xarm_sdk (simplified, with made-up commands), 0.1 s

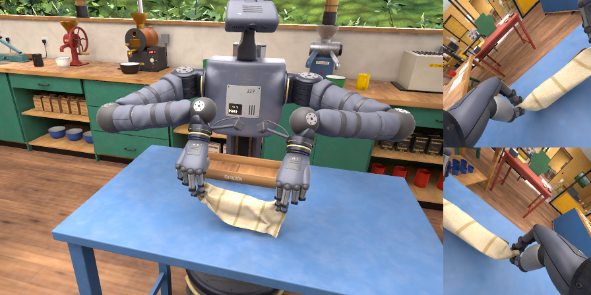R 518 -78 85, 2 0 -100, 100 -7 2, 0, tips 15 34 125, 24 48 125, 6 48 126, -10 41 57, -22 42 51. L 545 142 84, 2 -1 -100, -98 21 -2, 0, tips 14 -34 126, 24 -49 125, 7 -50 127, -10 -43 56, -22 -42 51. Base. Camera 1195 75 533, -90 -12 -42, -15 99 2
right.set_servo_cartesian([517.7, -78.0, 85.0, 178.9, -0.1, 86.1])
right.set_gripper_position(0)
right.move_thumb(14.9, 33.9, 124.8)
right.move_index(24.5, 47.6, 124.8)
right.move_middle(6.2, 48.3, 125.6)
right.move_ring(-10.0, 41.2, 56.6)
right.move_little(-21.7, 41.6, 51.3)
left.set_servo_cartesian([544.7, 141.7, 84.4, -178.9, -0.1, -102.3])
left.set_gripper_position(0)
left.move_thumb(14.5, -34.4, 125.8)
left.move_index(24.2, -49.2, 125.4)
left.move_middle(7.3, -49.5, 126.5)
left.move_ring(-10.4, -42.7, 55.9)
left.move_little(-21.8, -41.9, 51.1)
base.move(0.0, 0.0, 0.0)

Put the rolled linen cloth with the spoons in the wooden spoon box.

right.set_servo_cartesian([505.1, -92.3, 110.8, 178.9, -0.1, 86.1])
right.move_thumb(16.6, 49.6, 119.5)
right.move_index(21.5, 40.3, 121.7)
right.move_middle(5.4, 41.0, 121.8)
right.move_ring(-10.2, 42.8, 55.9)
right.move_little(-21.2, 41.1, 51.8)
left.set_servo_cartesian([530.7, 127.5, 111.3, -178.9, 0.0, -102.3])
left.set_gripper_position(1)
left.move_thumb(16.4, -54.0, 119.7)
left.move_index(21.6, -41.5, 122.5)
left.move_middle(5.4, -40.0, 121.5)
left.move_ring(-10.6, -43.0, 55.6)
left.move_little(-21.2, -41.5, 51.3)
base.move(-0.2, 0.0, 0.0)
